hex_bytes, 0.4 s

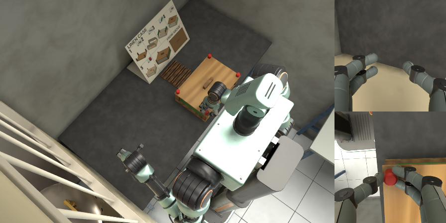R 184 1442 580, -10 99 -5, -79 -5 61, 12, tips 0 -17 145, 12 11 147, -12 13 147. L -214 1301 291, -27 92 27, 75 38 -54, 40, tips 0 29 145, 12 -28 147, -12 -28 147. Base. Camera 2368, -2 93 38, 100 2 0

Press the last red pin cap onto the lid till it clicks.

800800800800800800C4F8007687FE8008C07FC80089D7EF800800800800800800AF7800800800800800800800800800800800800
